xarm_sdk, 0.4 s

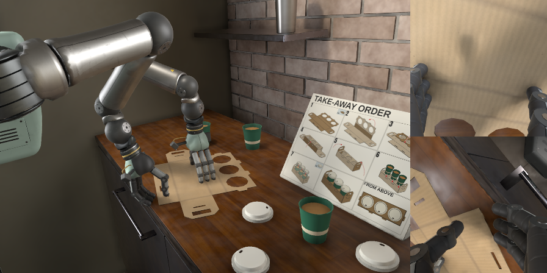R 395 -64 927, 27 -27 -92, -66 65 -38, 40, tips 0 -30 145, 23 26 146, 0 28 146, -23 28 146. L 604 11 916, 1 -1 -100, 22 97 -1, 126, tips 0 76 145, 23 -74 146, 0 -74 146, -23 -74 147. Base. Camera 47 -909 1452, 51 78 -36, 82 -57 -8
right.set_servo_cartesian([394.6, -64.4, 927.4, -157.5, -0.1, -134.8])
right.set_gripper_position(267)
right.move_thumb(0.0, -29.6, 144.9)
right.move_index(23.0, 26.4, 146.4)
right.move_middle(0.0, 27.6, 146.2)
right.move_ring(-23.0, 27.6, 146.2)
left.set_servo_cartesian([604.5, 11.4, 915.9, -179.7, 0.6, 167.2])
left.set_gripper_position(850)
left.move_thumb(0.0, 76.0, 144.8)
left.move_index(23.0, -74.0, 146.1)
left.move_middle(0.0, -73.8, 146.2)
left.move_ring(-23.0, -74.0, 146.6)
base.move(0.0, 0.0, 0.0)

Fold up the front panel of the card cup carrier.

right.set_servo_cartesian([407.5, -69.5, 927.3, -157.6, -0.2, -134.8])
right.move_thumb(0.0, -30.1, 144.7)
right.move_index(23.0, 27.7, 146.2)
right.move_middle(0.0, 28.6, 146.9)
right.move_ring(-23.0, 28.6, 146.9)
left.set_servo_cartesian([602.3, 12.2, 903.7, -180.0, 0.4, 166.7])
left.set_gripper_position(791)
left.move_thumb(0.0, 66.2, 149.0)
left.move_index(23.0, -66.3, 148.8)
left.move_middle(0.0, -70.1, 148.4)
left.move_ring(-23.0, -71.3, 147.6)
base.move(0.1, 0.0, 0.0)
